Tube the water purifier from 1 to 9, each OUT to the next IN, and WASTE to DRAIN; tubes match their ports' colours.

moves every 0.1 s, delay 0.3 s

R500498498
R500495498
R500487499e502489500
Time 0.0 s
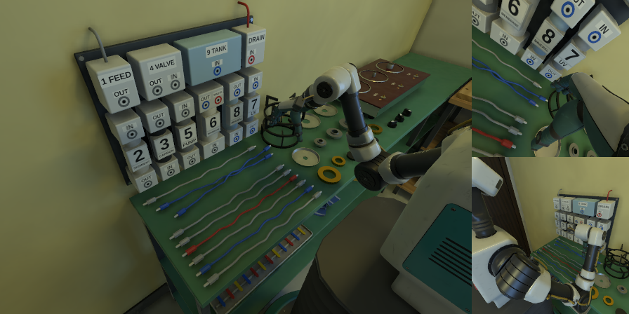C542 R538621419500600499435500576096t515488623i521606624m504606625r487607622l472604602e603632384

R500478499e503479499
R500471499e503472498
R500473498e503473498
R500475498e503475498
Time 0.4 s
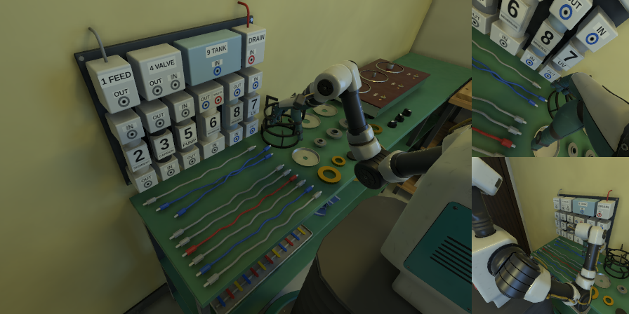C542 R538618420500600499435500576096t515488623i521606624m504606625r487607622l472604602e603631385

R500480499e505477497
R500487499e506484496
R499495499
hold
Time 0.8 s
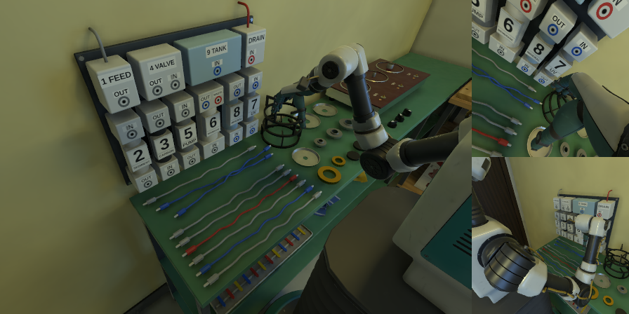C542 R539607419499600499435500576096t515488623i521606624m504606625r487607622l472604602e603620384

hold
hold
hold
hold
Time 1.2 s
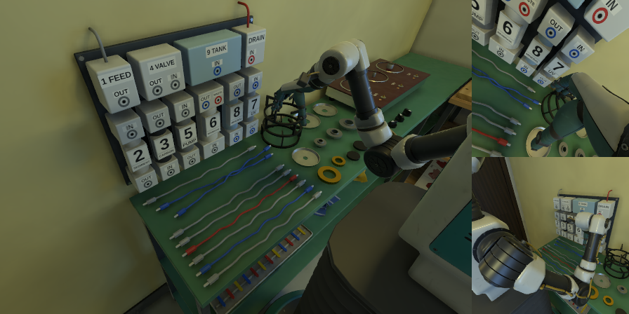C542 R538606419500600499435500576096t515488623i521606624m504606625r487607622l472604602e604616382

B498502506
B494506517
B489511530
B484515542
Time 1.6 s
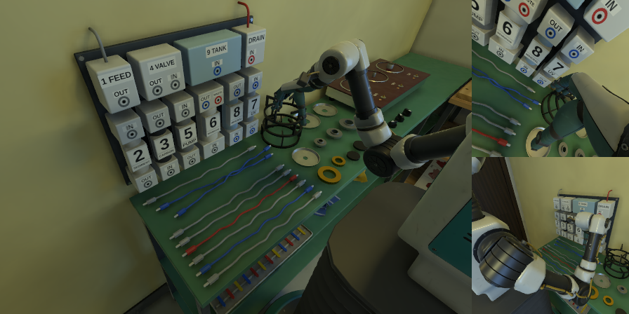C542 R538606419500600499435500576096t515488623i521606624m504606625r487607622l472604602e603616382

B480518553
B477521563
B474524569
R501499500 B472525573
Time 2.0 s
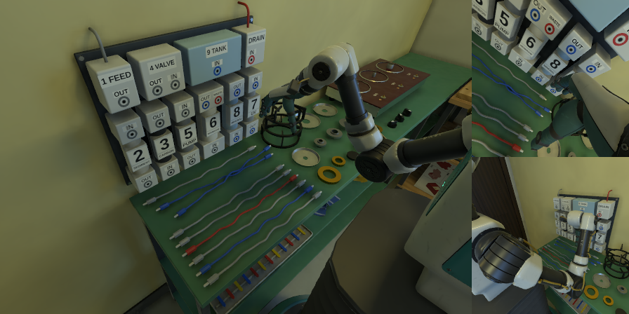C542 R524606404500600499426500568096t515488623i521606624m504606625r487607622l472604602e593616374

B471526576
B471526578
B472525575
B474523569
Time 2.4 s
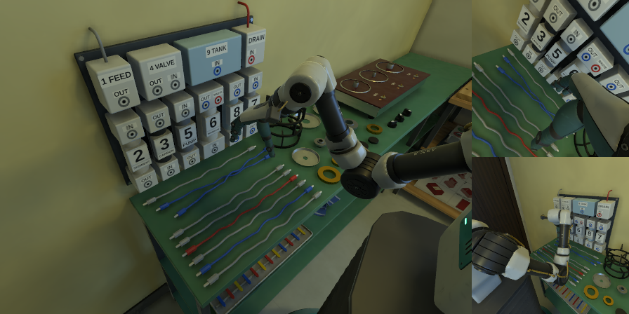C542 R506606376500600499415500553096t515488623i521606624m504606625r487607622l472604602e581616363

B477521563
B480518554
B484515544
B488511532
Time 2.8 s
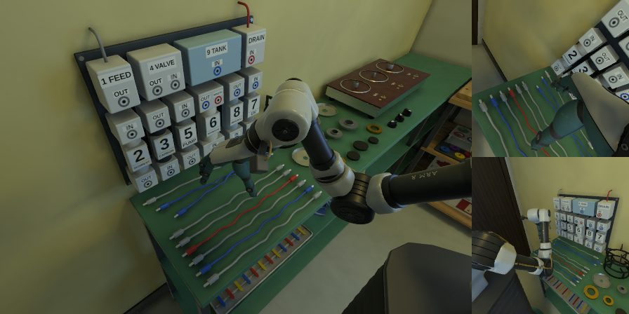C542 R491606337500600499405500531096t515488623i521606624m504606625r487607622l472604602e566616341

B494507518
hold
hold
hold
